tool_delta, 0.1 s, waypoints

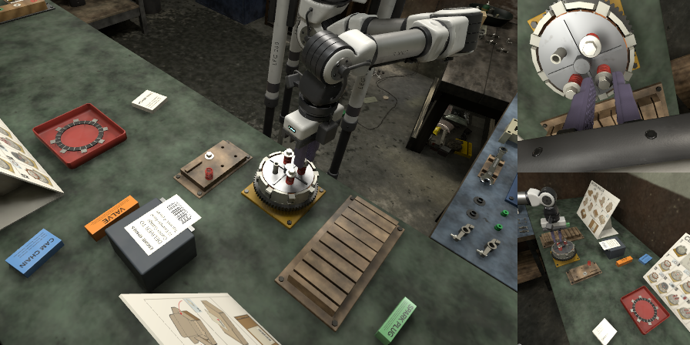R 128 491 490, 0 100 0, 77 0 64, 21. Base. Camera 610, 5 74 67, 100 -7 0

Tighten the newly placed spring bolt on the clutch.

R500500500500500440500 B500500500
